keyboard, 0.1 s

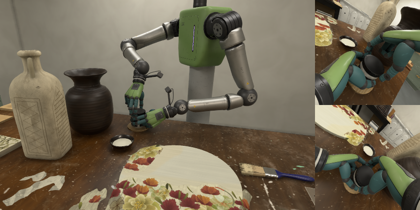R -94 366 901, 0 100 0, -31 0 -95, 69, tips 15 2 124, 23 86 125, 6 86 125, -10 40 66, -21 39 60. L -94 406 903, -80 39 46, 49 0 87, 63, tips 15 -7 124, 24 -84 125, 6 -86 125, -10 -43 56, -22 -42 51. Camera 452, 0 35 94, 100 -1 0

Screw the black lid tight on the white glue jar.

R> x18 thumb 1 12 -2 index 0 -6 -1 middle 0 -6 -1 ring 0 0 -1 little 0 0 -1 L> x15
